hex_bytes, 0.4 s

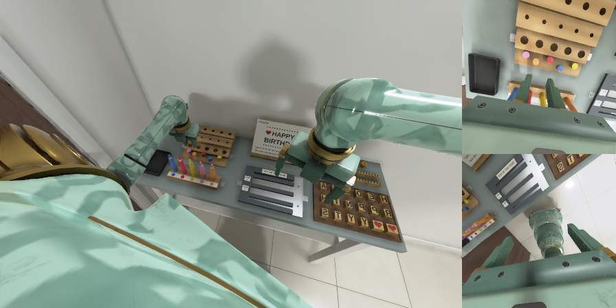R 165 358 195, 0 100 0, 81 0 -59, 110. L -172 553 490, 5 99 16, 96 0 -26, 30. Base. Camera 1488, 0 79 62, 100 0 0

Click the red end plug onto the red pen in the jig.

80080080080080080000094A942B32800800800BB3800800800
